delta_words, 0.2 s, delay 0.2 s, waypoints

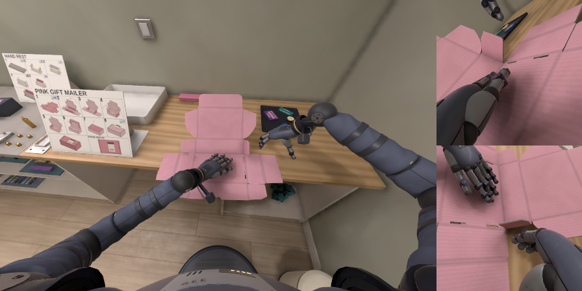R 239 472 382, 13 99 -10, -81 16 57, 96, tips 15 -22 117, 21 112 121, 4 111 122, -13 112 118, -28 110 98. L -6 597 336, 18 96 22, -63 28 -73, 24, tips 56 -104 74, 27 -144 96, 4 -141 114, -17 -142 102, -40 -123 85. Base. Head 0 49. Camera 1374, 0 75 66, 100 0 0

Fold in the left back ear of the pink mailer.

R left 60 up 10 tipaway 2 ccw 13 tipleft 5t500510506i500485505m500487503r500486503l500487508 L left 90 up 40 tipnear 1 tipleft 1 open 5i500498498m500490490r499497496l500499500 B500500500
